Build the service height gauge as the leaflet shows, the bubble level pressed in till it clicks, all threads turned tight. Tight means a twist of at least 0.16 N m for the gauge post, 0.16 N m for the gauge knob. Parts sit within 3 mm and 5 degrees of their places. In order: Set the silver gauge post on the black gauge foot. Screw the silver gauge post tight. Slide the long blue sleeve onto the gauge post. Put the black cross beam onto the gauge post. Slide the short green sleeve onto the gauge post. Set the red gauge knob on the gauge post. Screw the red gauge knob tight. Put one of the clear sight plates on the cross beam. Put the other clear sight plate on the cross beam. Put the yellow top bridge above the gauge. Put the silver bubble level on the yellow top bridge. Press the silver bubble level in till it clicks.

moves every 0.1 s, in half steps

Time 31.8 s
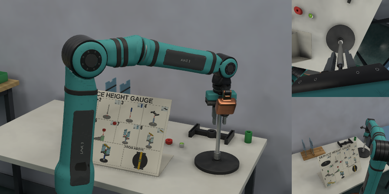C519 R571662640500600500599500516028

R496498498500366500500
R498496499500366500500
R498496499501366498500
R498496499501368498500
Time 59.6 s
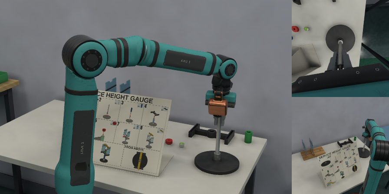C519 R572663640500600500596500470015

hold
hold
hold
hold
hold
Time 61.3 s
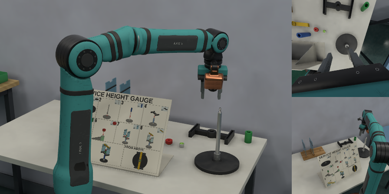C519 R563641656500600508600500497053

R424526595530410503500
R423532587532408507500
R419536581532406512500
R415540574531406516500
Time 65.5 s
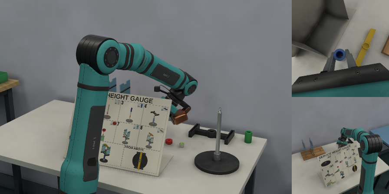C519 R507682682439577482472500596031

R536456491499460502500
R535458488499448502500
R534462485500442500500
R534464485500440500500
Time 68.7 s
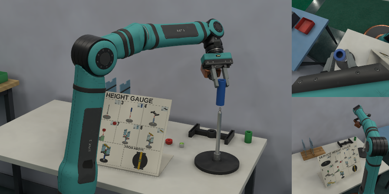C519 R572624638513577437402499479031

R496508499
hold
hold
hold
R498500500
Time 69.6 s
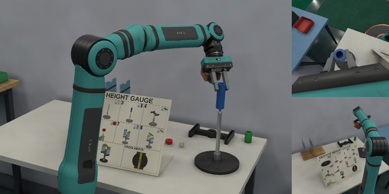C519 R572627638513577437402500479031

R496532499
R496532499
R498534500
R498550500
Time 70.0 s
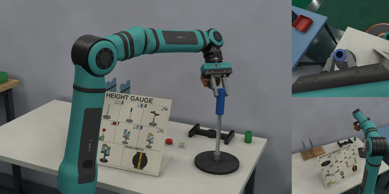C519 R572634638514576437402500478031

R496570499
R496596499
R496616499
R498630502
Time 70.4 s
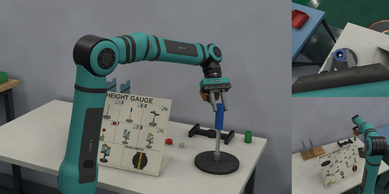C519 R572651638514576437402500479031

R498632502
R498618502
R496598499
R496566499
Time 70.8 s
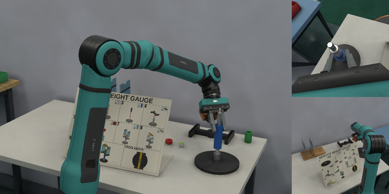C519 R572671638514576437402500479031

R496542499
R498518502
hold
hold
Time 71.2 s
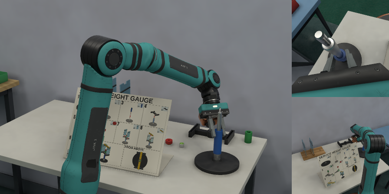C519 R572675638514576437402500479031

R496500499502500500518
hold
hold
R498496500
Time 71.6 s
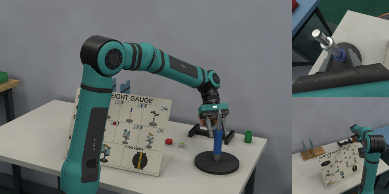C519 R572675638514577437402500478049

hold
hold
hold
R497488505
R495478513
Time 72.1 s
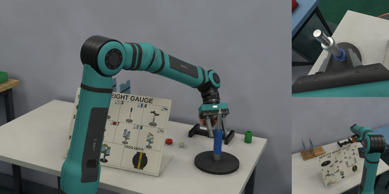C519 R572675638514577437402500479049

R492462529
R489450543500498500500
R490450563504494501500
R494462581508488502514
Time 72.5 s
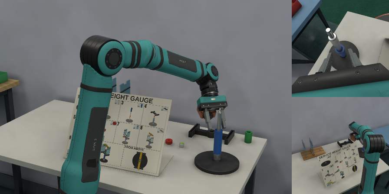C519 R570668645514577438403500477049

R500484597518478504500
R505502602525468508500
R506518604530460511500
R508524600533456514500
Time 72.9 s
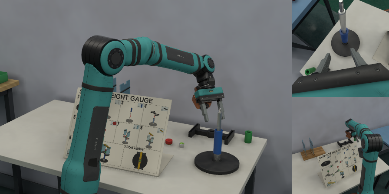C519 R571667662520584450408499462063

R509532599532454517500
R509536596532452520500
R510540594532452521500
R509540590530452523500
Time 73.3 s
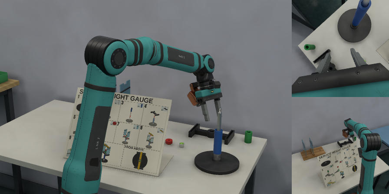C519 R573673679520594472422499438063

R507544587529454525500
R507548587527454527500
R508554586523456527500
R508558584522458526500
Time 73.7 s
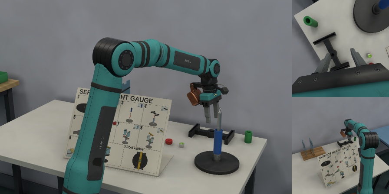C519 R574681694510599492441499419063

R507566574515468521500
R507568560511478514500
R505560536505488509500
R502542517
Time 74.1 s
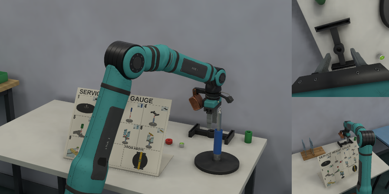C519 R576693706501600499455500411063

R500522504
hold
R497500499
hold
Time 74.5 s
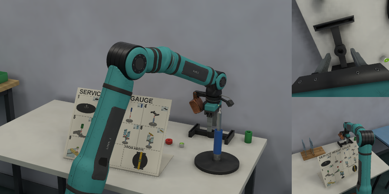C519 R576696706500600500456500410063

hold
R499508498
R499518498
R499528498
R499528498
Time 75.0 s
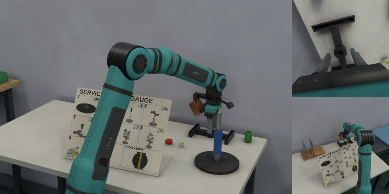C519 R576699706500600500455500410063

R499520498
R499510498
hold
R498498501
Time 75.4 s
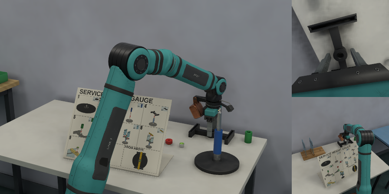C519 R576702706500600500455500410063

R498498501500500500460
R498498501500500500460
R497496499500500500460
R497496499502500499460
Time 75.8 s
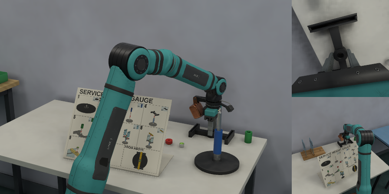C519 R576702706500600500455500410040

hold
hold
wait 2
R499486498
R498472496
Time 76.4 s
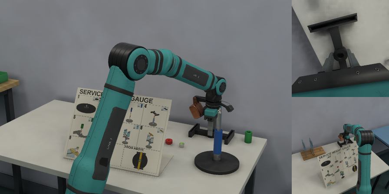C519 R576702706500600500455500410040

R497446486
R496426470
R496402451
R495388436
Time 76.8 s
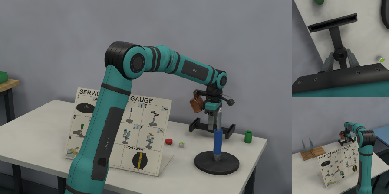C519 R576692702500600501456501410040

R494382425
R494382420
R494386416
R494388411
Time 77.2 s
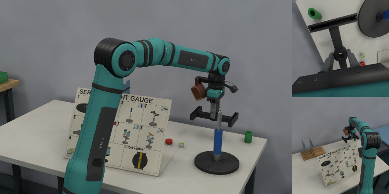C519 R576672689500600501456501410040

R492390408
R492394403
R490398400
R490404395
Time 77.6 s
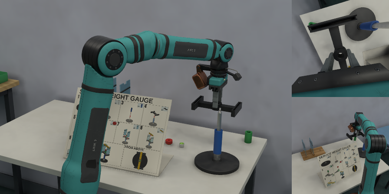C519 R575654673500600501456501410040

R488408390
R489416387
R488430385
R488446390
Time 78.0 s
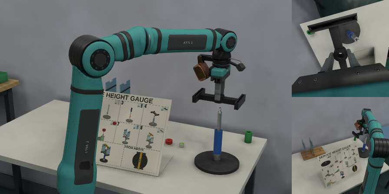C519 R573640654500600501456501410040

R489470407
R492490430
R496508460
R496518482
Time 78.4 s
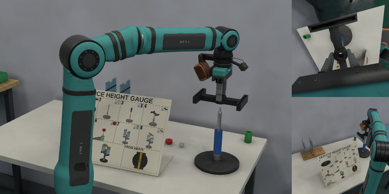C519 R572637641500600501456501410040

R497516495
hold
hold
hold
R496498497
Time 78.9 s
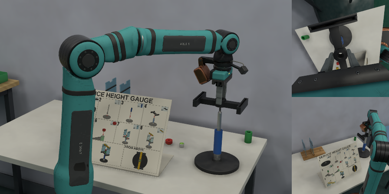C519 R572639640500600500455500410040

R496502497500498500500
R496512497
R497522499
R497528499
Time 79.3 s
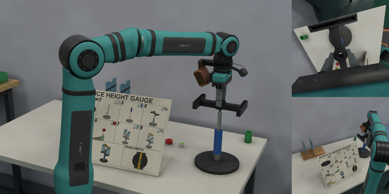C519 R572642640500600500456500410040

R497530499
R497528499
R497530499
R497544499
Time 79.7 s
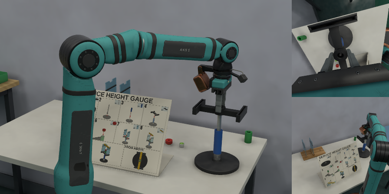C519 R572648640500600500456500410040

R497560499
R497574499
R497576499
R497562499
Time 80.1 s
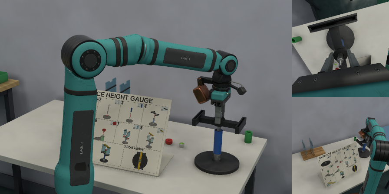C519 R572661640500600500456500410040

R497542499
hold
R497504499
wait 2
R497498499500500500519
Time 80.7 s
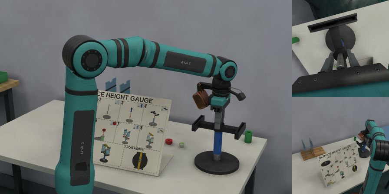C519 R572665640500600500456500410040

hold
hold
R497498499
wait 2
R497486499
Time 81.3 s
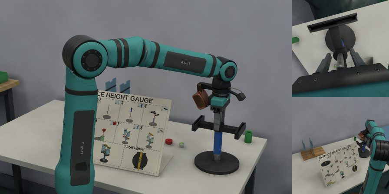C519 R571665640500600500456500410059

R499476498
R505466496
R517464489
R540460483
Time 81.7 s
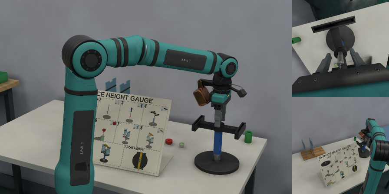C519 R572661639500600500456500410059

R566458476500500500494
R594458479
R612462488
R619474511
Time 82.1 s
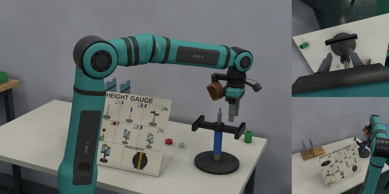C519 R587654636499600500456500410053

R617488534
R602506564
R589522586
R568538603
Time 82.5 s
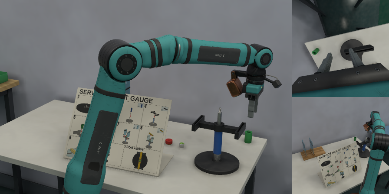C519 R606654645499600500456500410053

R552548611
R537556613
R525560615
R516566615
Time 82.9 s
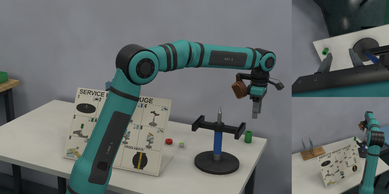C519 R614664664499600500456499410053

R510570611
R503578606
R499584598
R495584580
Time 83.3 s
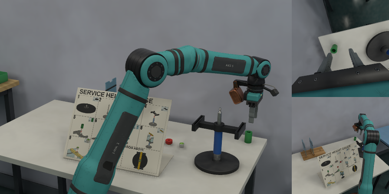C519 R615677683500600500456499410053

R494580561
R495562531
R496544515
R496522502
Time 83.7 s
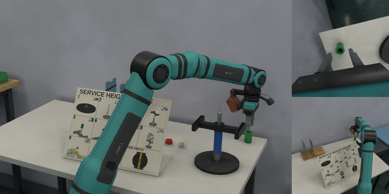C519 R615690691500600500456500410053

hold
hold
hold
R499504498
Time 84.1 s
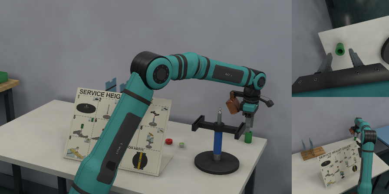C519 R615691691500600500456500410053

R500514500
R502530499
R502542499
R499540498
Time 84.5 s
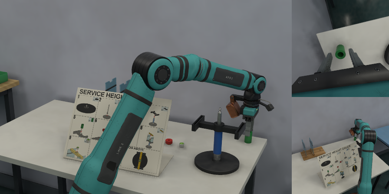C519 R615697691500600500456500410053

R499532498
R497516499
R497508499
hold
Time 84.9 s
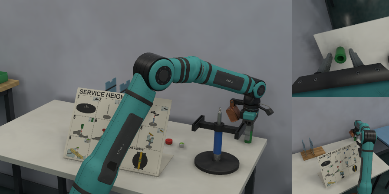C519 R615700691500600500456500410053

R497498499
hold
R499496498500498500460
R499496498500498500460
R497496499500500500460
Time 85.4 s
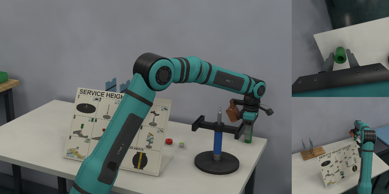C519 R615700691500600500457500410031

R497496499499500498469
hold
hold
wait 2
R497486499
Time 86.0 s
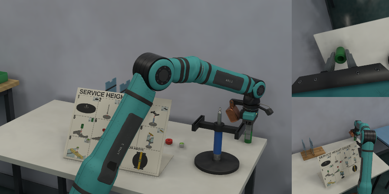C519 R615700691500600500457500410031

R496472497
R488448488
R480426476
R466404461
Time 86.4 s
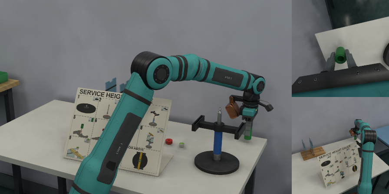C519 R614694689500600500457500410031

R456390450
R450384442
R446384437500496500500
R444386434501490502500
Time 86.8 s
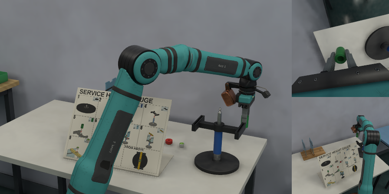C519 R606675680501600500457500410031

R441388431500484500500
R439390427498480501500
R434394426498480501500
R432398423
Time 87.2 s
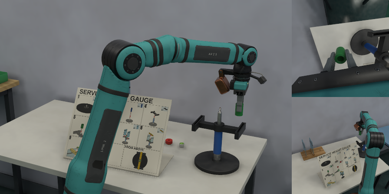C519 R596657668500600500467500405031

R430402421
R429408416
R425416415
R425428415
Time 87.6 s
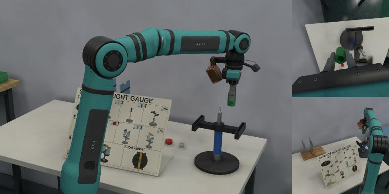C519 R584641654500600500470500405031

R425444417
R438468430
R452490448
R471510469
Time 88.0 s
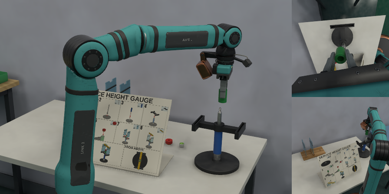C519 R573634642500600500470500405031

R485520486
R494516496
hold
hold
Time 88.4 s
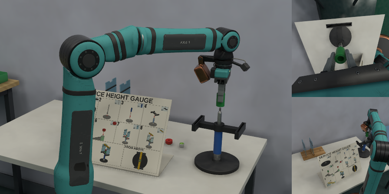C519 R572637640500600500470500405031

hold
R497500499
R497504499
R497514499
R497522499
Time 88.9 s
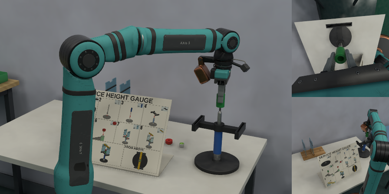C519 R572638640500600500470500405031

R497530499
R497532499500498500500
R497532499
R497534499
